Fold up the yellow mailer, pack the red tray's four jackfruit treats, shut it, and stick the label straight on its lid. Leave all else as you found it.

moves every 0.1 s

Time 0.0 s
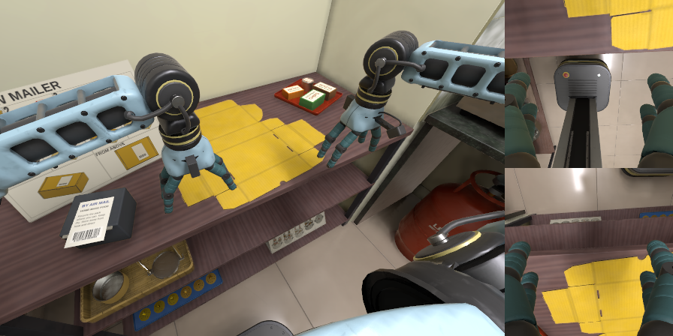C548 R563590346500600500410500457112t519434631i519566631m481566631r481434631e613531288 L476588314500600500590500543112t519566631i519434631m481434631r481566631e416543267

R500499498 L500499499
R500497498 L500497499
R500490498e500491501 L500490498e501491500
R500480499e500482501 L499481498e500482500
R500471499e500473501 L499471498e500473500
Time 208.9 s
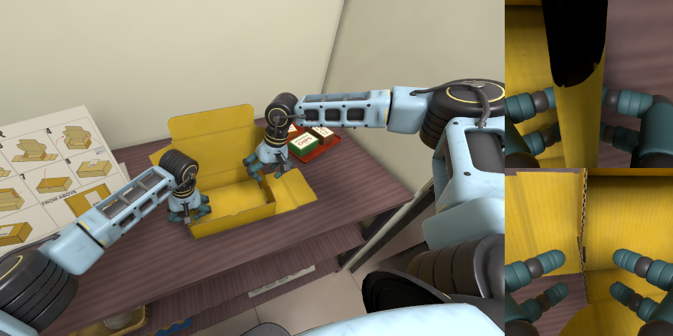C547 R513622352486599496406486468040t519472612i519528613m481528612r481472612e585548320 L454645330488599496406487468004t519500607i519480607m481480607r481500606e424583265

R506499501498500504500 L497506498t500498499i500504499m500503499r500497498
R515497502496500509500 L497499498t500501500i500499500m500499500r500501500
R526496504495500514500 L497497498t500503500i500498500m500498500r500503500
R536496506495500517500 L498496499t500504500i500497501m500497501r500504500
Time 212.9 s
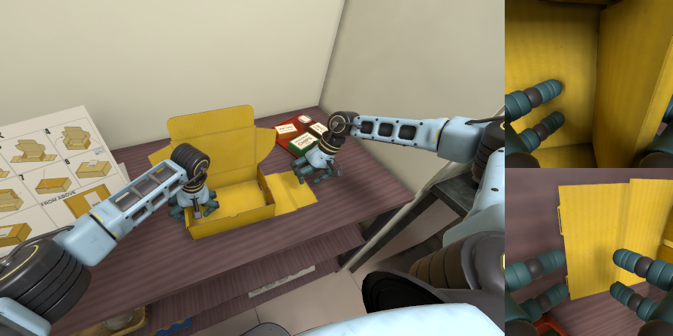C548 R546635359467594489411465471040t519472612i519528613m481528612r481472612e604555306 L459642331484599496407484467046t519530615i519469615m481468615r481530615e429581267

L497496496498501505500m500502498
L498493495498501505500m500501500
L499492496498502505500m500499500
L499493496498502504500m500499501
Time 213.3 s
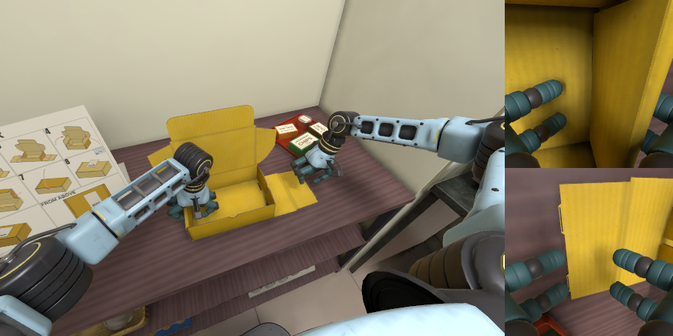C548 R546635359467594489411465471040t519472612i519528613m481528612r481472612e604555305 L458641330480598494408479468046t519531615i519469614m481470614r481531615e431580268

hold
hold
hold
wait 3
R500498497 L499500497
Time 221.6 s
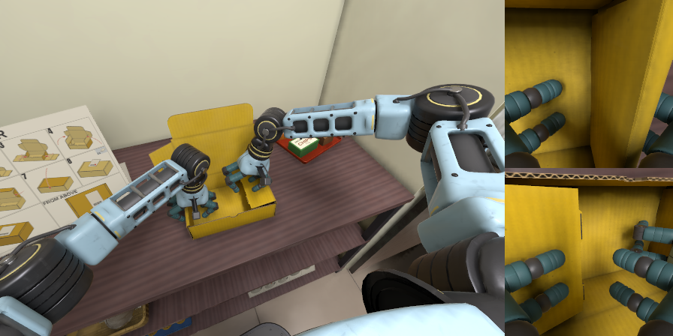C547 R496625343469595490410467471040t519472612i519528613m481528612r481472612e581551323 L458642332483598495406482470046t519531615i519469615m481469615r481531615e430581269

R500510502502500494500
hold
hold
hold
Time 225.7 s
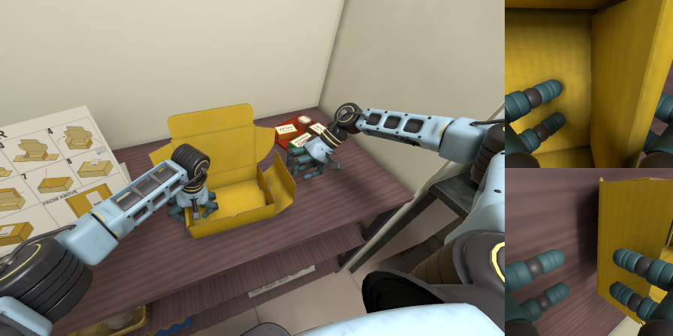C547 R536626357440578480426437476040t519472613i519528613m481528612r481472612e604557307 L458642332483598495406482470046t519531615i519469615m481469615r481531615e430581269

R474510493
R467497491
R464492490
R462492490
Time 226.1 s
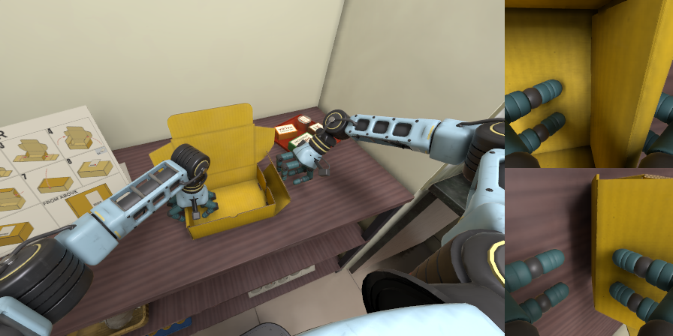C547 R527627354440578480426437476040t519472613i519528612m481528612r481472612e603557309 L458642332483598495406482470046t519531615i519469615m481469615r481531615e430581269

R462495490
R461500490500500499500
R463505490501500497500i500501500
R470509492502500492500
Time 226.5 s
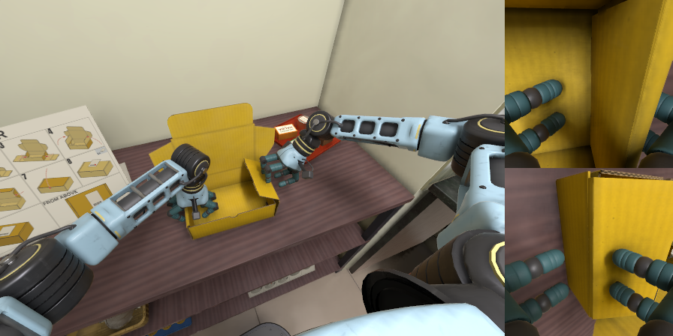C547 R516626351441578480426438476040t519472613i519528612m481528612r481472612e599557312 L458642332483598495406482470046t519531615i519469615m481469615r481531615e430581269

R479511495504500486500e482490515
R487516498506501481500e478490516
R492521500507501480500m500501501e477491516 Li500478505
R496528501506500482500
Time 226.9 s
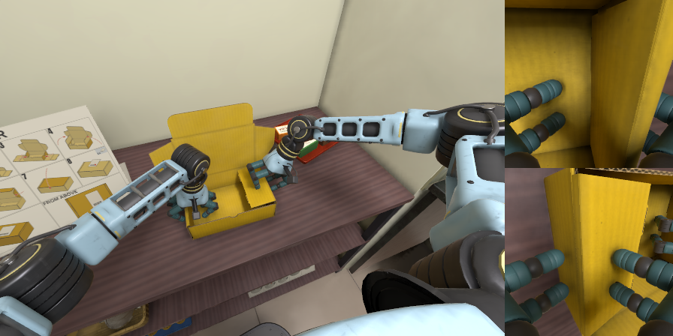C547 R510630349455588485416453473040t519472613i519528612m481527612r481472612e593554317 L458642332483598495406482470046t519531615i519469615m481469615r481531615e430581269

R498530502504500486500
R499524502503500491500
Rm500501501
Rm500501501
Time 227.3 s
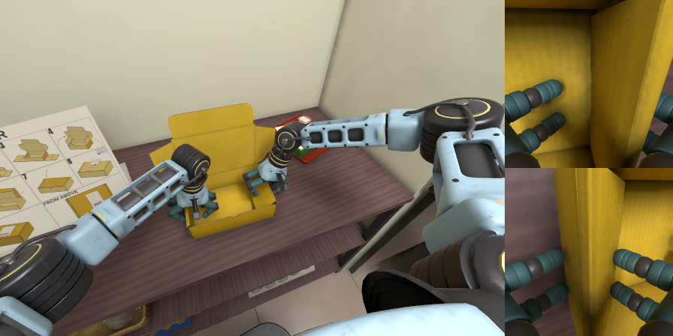C547 R510637349467594489411465471040t519472613i519528612m481528612r481472612e588555320 L458643332483598495406483470046t519531615i519469615m481469615r481531615e431581269

Ri500501501
hold
hold
R501503502500500498500t500503497r500503497
R502504503501500496500
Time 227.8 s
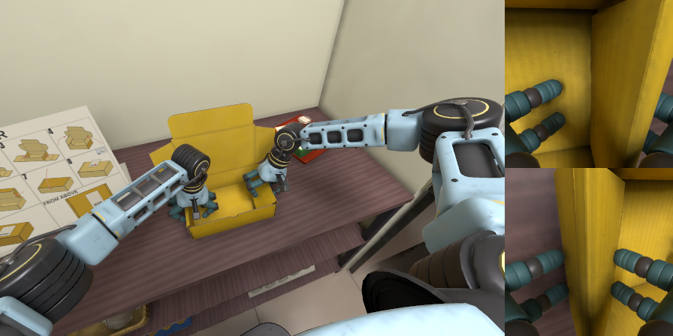C547 R510638349467594490411466471040t519472612i519528613m481529613r481473612e588555320 L458643332483598495406483470046t519531615i519469615m481469615r481531615e431581269

R502505503501500493500
R503505503502500492500t500504499r500504499
R503505503503500491500t500504499r500505500
R503505503503500490500t500504499r500505500
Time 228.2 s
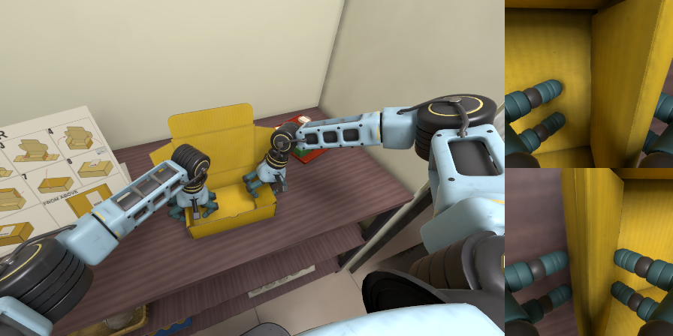C547 R511639349475596492408473471036t519477610i519528613m481529613r481477609e585554321 L458643332483598495406483470046t519531615i519469615m481469615r481531615e431581269

R503506503503500490500t500505500r500505500
R503506503503500490500t500505500r500505500
R504506503503500490500t500505500r500505500
R504506503503500490500t500505500r500505500
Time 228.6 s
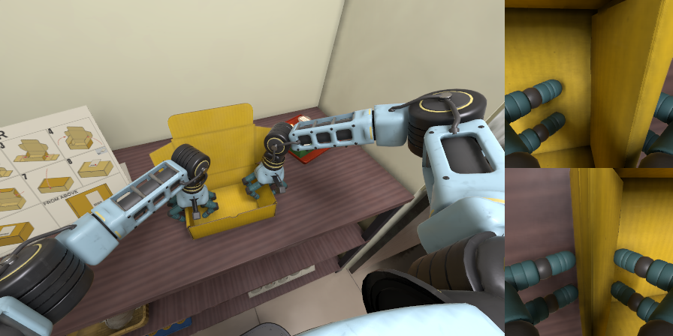C547 R512640350485599495406484470030t519482609i519528613m481529613r481483609e582553323 L458643332483598495406483470046t519531615i519469615m481469615r481531615e431581269

R504506503503500490500t500505500r500505500
R503506503503500490500t500505500r500505500 Lm500480504
R503506503502500491500t500505500r500505500
R503507503502500493500t500501498i500496498m500496498r500502498
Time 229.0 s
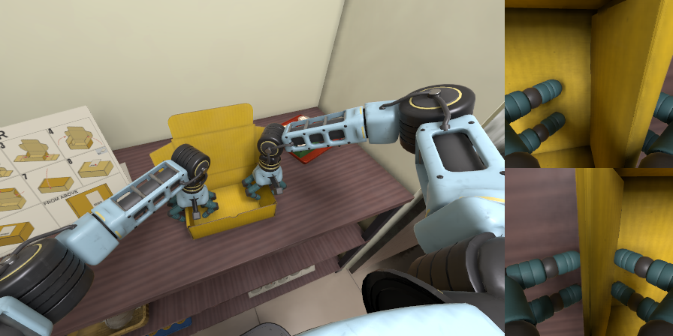C547 R513641350495600499405495469024t519488609i519528612m481529613r481488609e578552324 L458643332483598495406483470046t519531615i519469615m481469615r481531615e431581269

R502507502501500495500t500503497i500489496m500489496r500506495
Rt500505494i500484492m500484492r500510491
Rt500506495m500485493
R501505502t500505497i500488495m500488495r500509494
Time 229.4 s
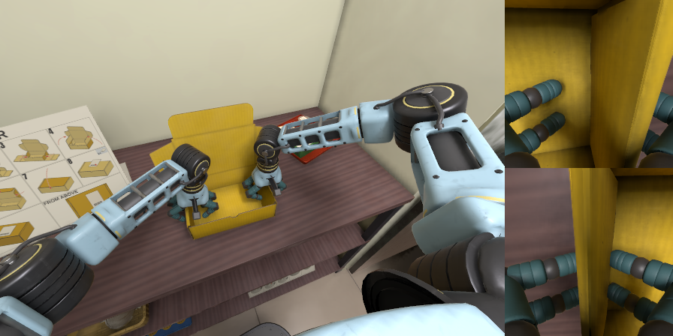C547 R514642350500600500405500470017t519490606i519523610m481523610r481490606e577552325 L459642332483598495406483470046t519531615i519469615m481469615r481531615e431581269

Ri500490496
Rr500507496
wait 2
R501501502i500489495m500488495r500508495
R502500502i500488495
R502499502i500488494m500488494
R503498503
R504498503t500504497
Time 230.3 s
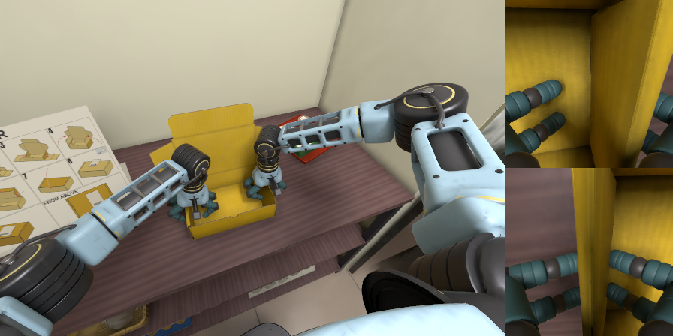C547 R514641350500600500405500469016t519490606i519523611m481523611r481491607e577552325 L459642332484599495406483470046t519531615i519469615m481469615r481531615e431581269

R505498503
R505499503r500508494
R506500503m500487493 Lm500481504
Ri500487493
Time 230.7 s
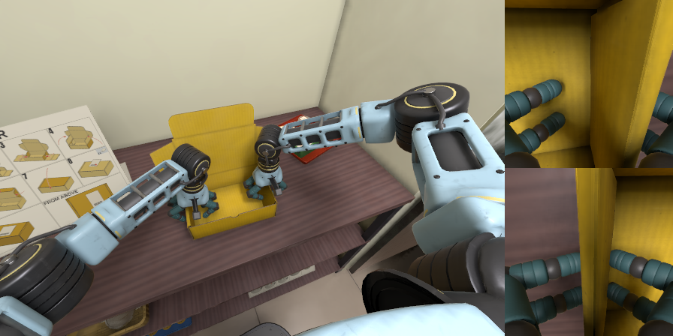C547 R515641350500600500405500469016t519491606i519523611m481523611r481491606e578552325 L459642332484599495406483470046t519531615i519469615m481469615r481531615e431581269

Rt500503498
Rr500507495 Li500479504
Rm500487492
hold
Ri500487492
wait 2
R505501503500500498500
R504502503501500496500
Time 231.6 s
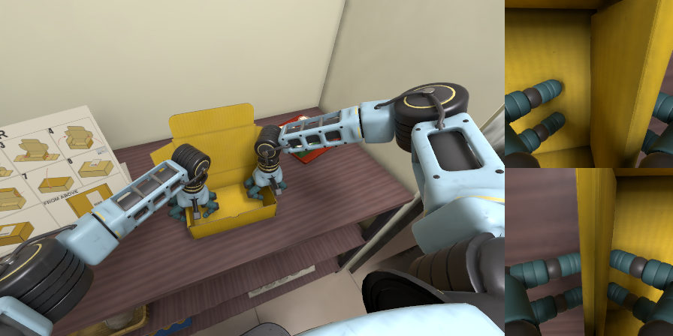C547 R515641350501600500405501469016t519491606i519523611m481523611r481492606e577552325 L459642332484599495406483470046t519531615i519469615m481469615r481531615e431581269

R504503503502500494500e490496503
R503504503502500494500e489495503
R504504503502500494500 Lm500482504
R505504503501500495500
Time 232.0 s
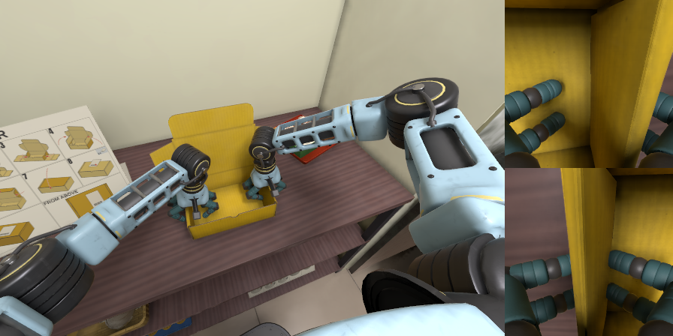C547 R515642351508600503405508470015t519491606i519522610m481522610r481491607e574550326 L459642332484599495406483470046t519531615i519469615m481469615r481531615e431581270

R506504503501500495500i500488494
R508504504501500496500
R508504504501500496500i500489494m500488494
R509504504500500496500 Li500480504
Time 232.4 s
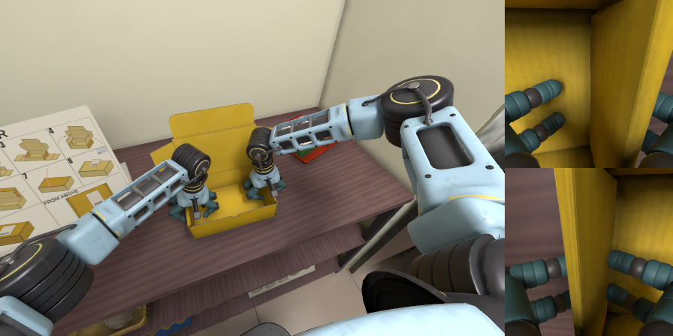C547 R515641351512599504405513470015t519491606i519522610m481522610r481492607e572550326 L459642332484599495406483470047t519531615i519469615m481468615r481531615e432581270

R509504504500500497500t500503499
Rt500504497r500508494
hold
hold
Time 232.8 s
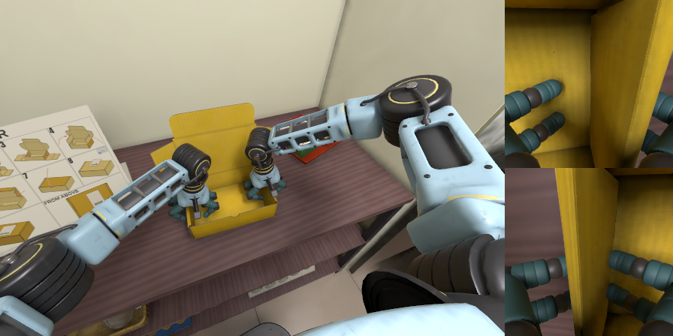C547 R516641351514599505406514470014t519492606i519522609m481523610r481492606e572550327 L459642332484599495406483470046t519531615i519469615m481468615r481531615e432581270

hold
R505505503498500503500t500501499i500491497m500491497r500504496
R502505502497500507500t500499499i500494498m500494498r500502497
R500505501496500510500t500498500i500496499m500496499r500501498 Lm500483504
R498505501496500510500t500498501i500498500m500498500r500500499
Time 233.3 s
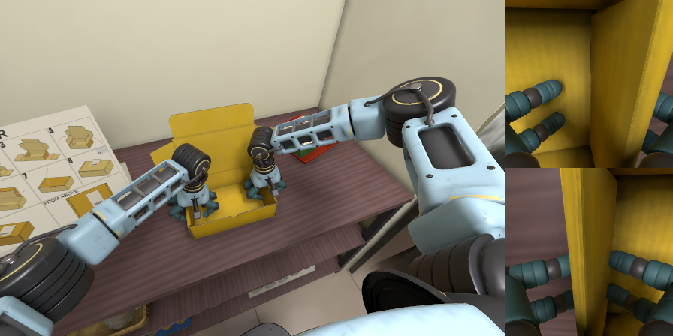C547 R515642351510599503405510470015t519491606i519523610m481523610r481492606e573550326 L459642332484599495406483470046t519531615i519469615m481469615r481531615e432581270

R499506501497500508500i500499500m500499500r500499500
R499507501i500500501m500500501r500499501
R500509501
R500511501i500501501m500501501
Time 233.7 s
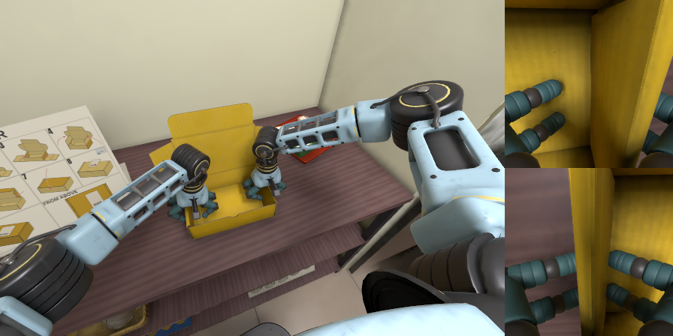C547 R514642350501600501405502470017t519489607i519523610m481523610r481490606e575551325 L458642332483598495406483470046t519531615i519469615m481469615r481531615e431581269

R501512502t500499500r500499501
R501511502
hold
Rr500500501
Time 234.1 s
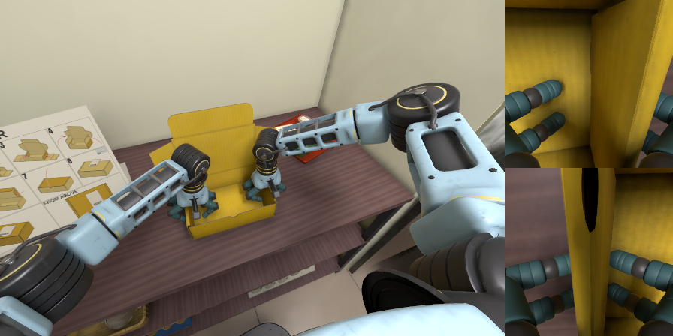C547 R514644350501600501405501469019t519488607i519524610m481524611r481489607e575552326 L458642332483598495406483470046t519531615i519469615m481469615r481531615e431581270

hold
hold
hold
Rr500501500
hold
Rm500499500
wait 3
R501507501
R501509501 Lm500484503
R501510501
R501511502t500501500
Rm500500501
Rt500500501i500499501m500499501
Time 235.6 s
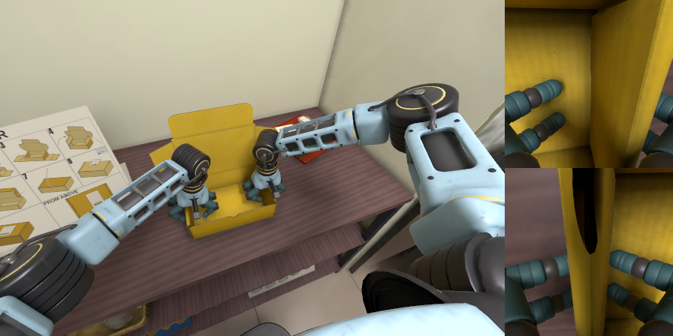C547 R514644351501600501405501469019t519489607i519524610m481524610r481489607e575552326 L458642332483598495406483470046t519531615i519469615m481469615r481531615e431581270

hold
Ri500499500
Rm500499500
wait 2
R501513501t500501499i500498499m500498499r500502499
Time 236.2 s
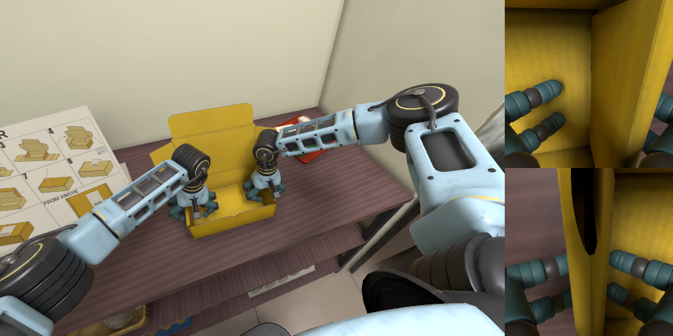C547 R514644351501600501405501469019t519488608i519524610m481524611r481489607e575552326 L458642332483598495406482469046t519531615i519469615m481469615r481531615e431581270

R500515501i500497499
R500516501
R500518501m500498500
R500519501
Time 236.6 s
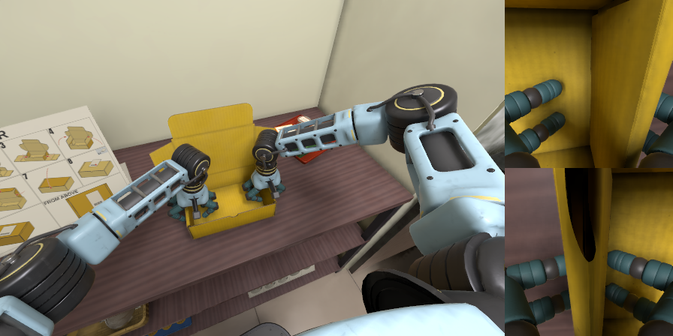C547 R513645351501600501405501470017t519489607i519522610m481522610r481489606e574553326 L458643333483598495407482469046t519531615i519469615m481469615r481531615e431581270

hold
Ri500499500
hold
hold
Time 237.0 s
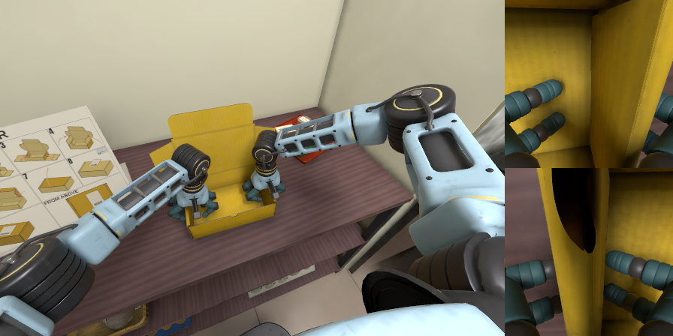C547 R513645351501600501405501470016t519489606i519521609m481522610r481489606e574553327 L458642333483598495407482469046t519531615i519469615m481469615r481531615e431581270

hold
hold
hold
Rt500502500i500498500m500498500r500504500
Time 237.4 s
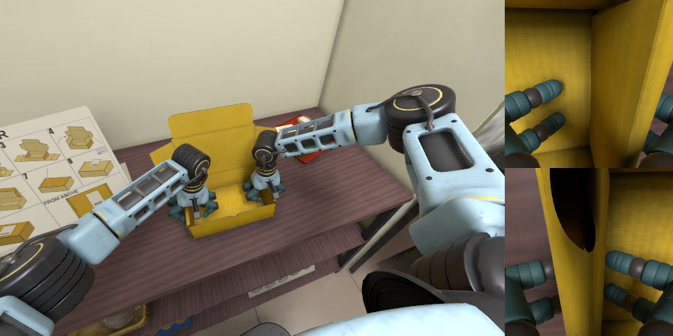C547 R513645351501600501405501470016t519488606i519521609m481521610r481489605e574553326 L458642333483598495407482469046t519531615i519469615m481469615r481531615e431581270

Rt500505498i500493497m500493497r500508496
R501516501t500506496i500490495m500490495r500510494
R501514501t500507496i500490492m500489492r500512494
R501512501t500509496i500491493r500513494 Lm500485503
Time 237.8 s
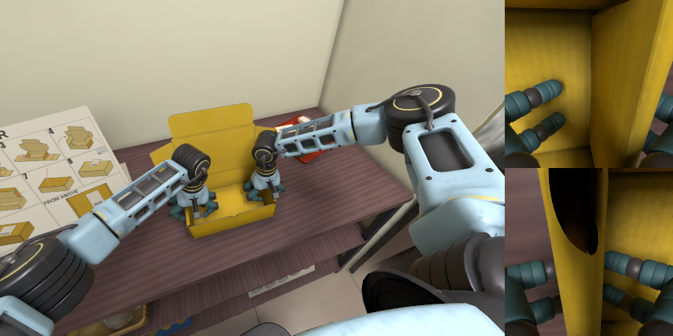C547 R513645351502600501405502470012t519490606i519518608m481519609r481490605e574553326 L458642333483598495407482469046t519531615i519469615m481469615r481531615e431581270

R501511502m500491493
R501509502
R501508501
R501507501 Li500479505
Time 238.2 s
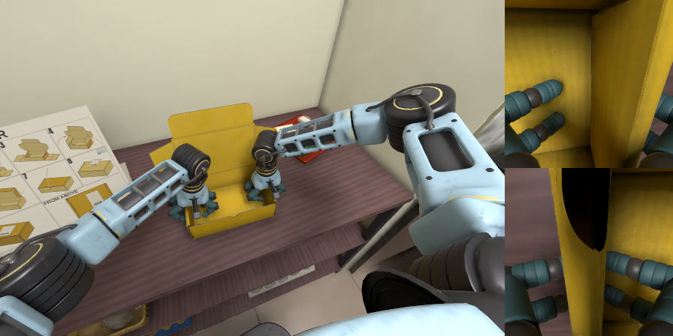C547 R514645351503600502405503470010t519492606i519518608m481518608r481492606e574552326 L458642332483598495406482469046t519531615i519469615m481469615r481531615e431581270

hold
R500506501
hold
hold
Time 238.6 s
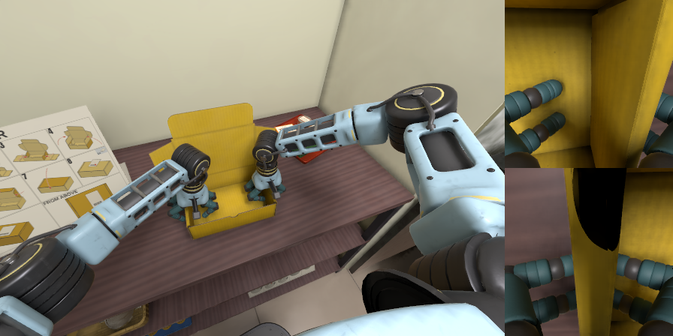C547 R515645351503600501405503470006t519494606i519516607m481516607r481494605e574552326 L458642332483598495406482470046t519531615i519469615m481469615r481531615e431581269

hold
Rt500508497i500493495r500511494 Lm500484504
hold
Ri500494496r500511494
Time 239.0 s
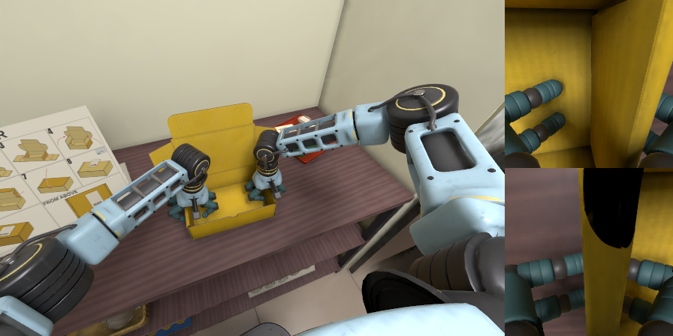C547 R515645351502600501405502470004t519496606i519515606m481516606r481496605e574553325 L458642332483598495406482470046t519531615i519469615m481469615r481531615e430581269

Ri500493495m500493495
hold
hold
R498505501500500498500 Li500478505
R499504501501500496500
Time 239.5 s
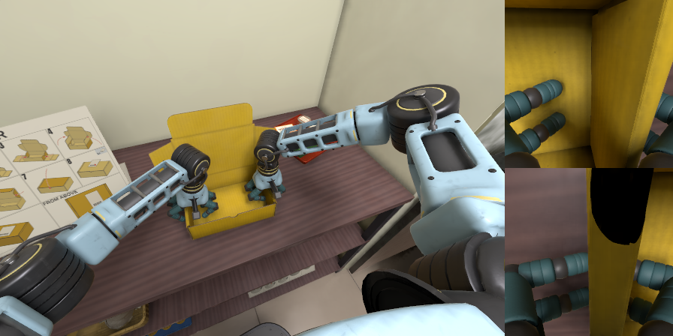C547 R515645351502600501405502470003t519496606i519516606m481516607r481497605e575553325 L458642332483598495406482470046t519531615i519469615m481469615r481531615e430581269

R500503501501500495500
R501503502501500494500
R501505502
R501508501
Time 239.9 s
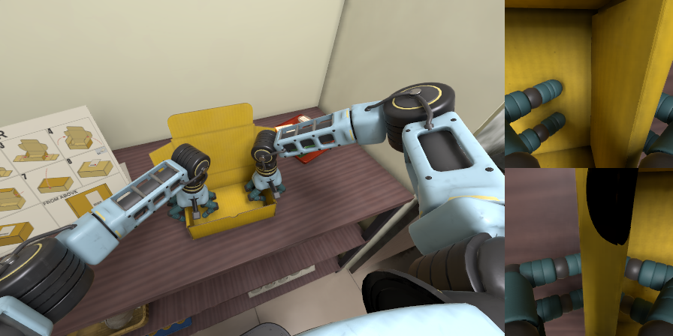C547 R515645351507600502405507470004t519497606i519517606m481517607r481497605e573552326 L458642332483598495406482470046t519531615i519469615m481469615r481531615e431581269

R500511501
R500513501
R500514501
R501515501
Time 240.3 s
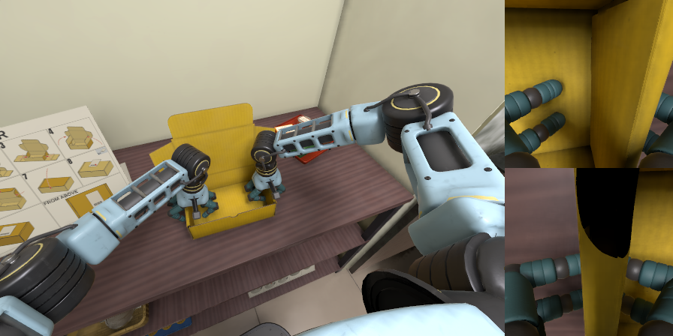C547 R515645351506600502405507470003t519497606i519517606m481517606r481498605e573553326 L458643332483598495406482469046t519531615i519469615m481469615r481531615e431581270

R501516501
hold
R501516501
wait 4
R502517502
hold
R503518502
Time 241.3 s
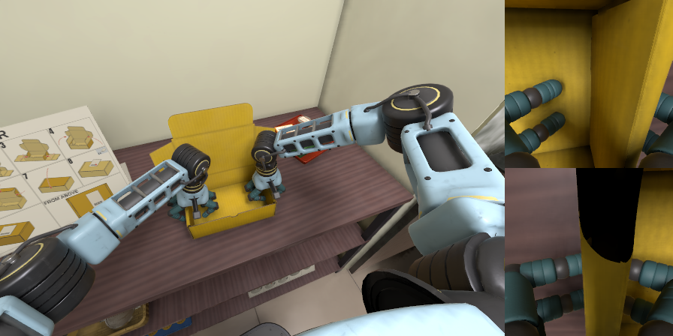C547 R516646352506600502405506470003t519497606i519517606m481517606r481498604e573553327 L458642333483598495407482469046t519531615i519469615m481468615r481531615e431581270

R504519502
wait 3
Lm500485503
Li500479504
Lm500486503
hold
hold
R503514502t500504498i500493496m500493496r500507496
R502510502500500499500t500503499r500506497
R501505501i500494497m500494497
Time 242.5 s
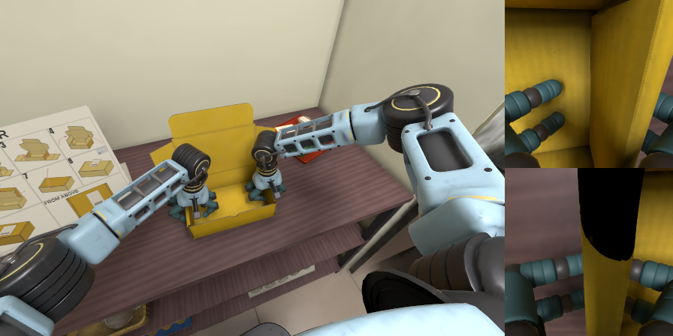C547 R516645352506600502405507470004t519498606i519518606m481518606r481498605e574553327 L459642333483598495406483469046t519531615i519469615m481468615r481531615e431581270

R500501501m500494497r500505497 Lm500486503
R500501501500500496500t500502498i500495497m500495497r500505497
R501501501501500493500 Lm500486503
R501501501502500491500r500505497
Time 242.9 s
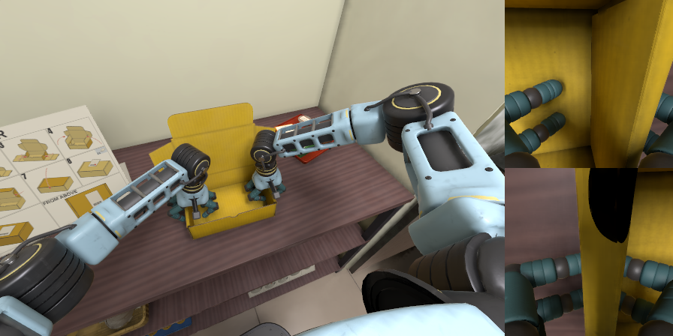C547 R516645351509600503405509470005t519497606i519518606m481519607r481498605e573552326 L458642332483598495406482470046t519531615i519469615m481469615r481531615e431581269

R501501501503500490500t500502498i500494497
R501504501
R500507501502499494500e490506503
R501511501e494509501
